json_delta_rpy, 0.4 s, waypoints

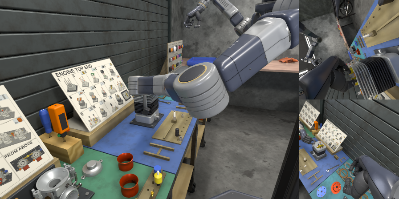R 458 -442 466, -6 17 -98, 94 34 0, 12, tips 17 28 106, 18 66 108, 7 44 74, -10 41 66, -21 39 59. L 571 10 185, 67 -64 -38, 70 72 1, 10, tips 15 -29 125, 15 -64 125, 6 -44 74, -10 -40 66, -22 -39 59. Base. Camera 231 735 457, 39 -84 -37, -91 -41 -4

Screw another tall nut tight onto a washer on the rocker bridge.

{"right": {"position": {"x": 0.1, "y": 0.2, "z": 0.0}, "thumb": {"thumb_x": 0.6, "thumb_y": -0.6, "thumb_z": 0.4}, "index": {"index_x": -0.7, "index_y": 0.8, "index_z": -0.1}, "middle": {"middle_x": 0.0, "middle_y": 0.0, "middle_z": 0.1}, "ring": {"ring_x": 0.0, "ring_y": 0.0, "ring_z": 0.1}, "little": {"little_x": 0.2, "little_y": 0.0, "little_z": 0.0}}, "left": {"position": {"x": -6.1, "y": -4.6, "z": 48.9}, "rotation": {"roll": -0.5, "pitch": 10.3, "yaw": 12.3}, "grip": 0.13, "thumb": {"thumb_x": 0.0, "thumb_y": 2.0, "thumb_z": 0.0}, "index": {"index_x": 0.0, "index_y": -2.0, "index_z": 0.0}, "middle": {"middle_x": -0.2, "middle_y": -0.2, "middle_z": 0.3}, "ring": {"ring_x": -0.1, "ring_y": -0.3, "ring_z": -0.1}, "little": {"little_x": 0.5, "little_y": -0.1, "little_z": -0.2}}, "base": {"forward": -0.3, "left": 0.2, "turn_left": 0.0}}
